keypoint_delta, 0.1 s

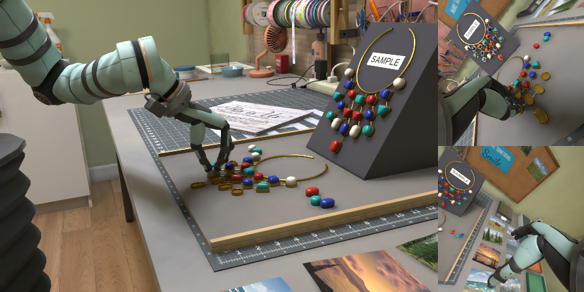R 23 -39 450, 0 100 0, 100 0 -10, 81, tips 13 -10 103, 18 89 104, 3 90 105. L -28 253 698, 0 100 0, -94 1 -34, 4, tips 13 -31 104, 18 -45 105, 3 -51 106. Camera 286, -2 30 95, 100 7 0

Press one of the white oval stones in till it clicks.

R500500500 L499507500504499501496499498t500495499i499502499m500503499
